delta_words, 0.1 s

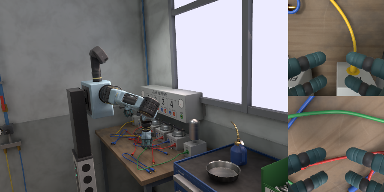R -20 619 1423, -1 100 -1, 21 1 98, 23, tips 19 -19 110, 19 20 110, -19 20 109, -19 -19 109. L -194 573 2113, 0 100 0, -44 0 90, 23, tips 19 19 109, 19 -20 109, -19 -20 109, -19 20 109. Base. Camera 674, -1 17 99, 100 7 0

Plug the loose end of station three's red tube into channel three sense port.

R left 13 near 26 cw 11t500499499i500500500m500500500r500500500 L right 0 close 1t500500500i500500500m500500500r500501500 B500500500
